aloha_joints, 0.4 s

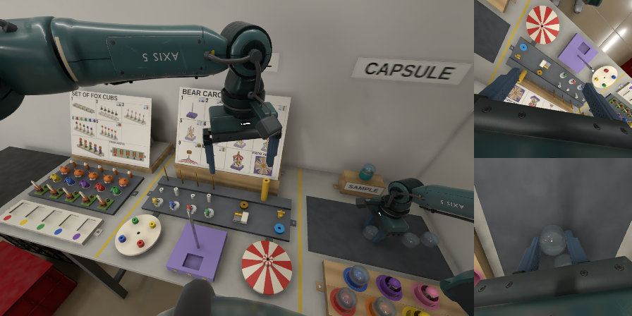R joints 50 74 -86 78 -94 55 -76, 374 -520 16, -1 0 -100, 99 -16 -1, 41. L joints 111 1 -96 83 -69 87 -100, 409 -77 361, 0 0 -100, 0 100 0, 110. Torso joints 494. Base. Head -10 40. Camera 113 -15 629, 75 -13 -64, -17 -98 0
[1.935, 0.023, -1.672, 1.452, -1.198, 1.527, -1.739, 1.00, 0.877, 1.290, -1.500, 1.360, -1.637, 0.953, -1.329, 0.37, 0.494, 0.000, 0.000, 0.000, -0.174, 0.698]

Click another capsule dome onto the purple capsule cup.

[1.935, 0.023, -1.672, 1.452, -1.198, 1.527, -1.739, 1.00, 0.862, 1.483, -1.502, 1.673, -1.713, 0.949, -1.179, 0.30, 0.494, 0.000, 0.000, 0.000, -0.176, 0.698]
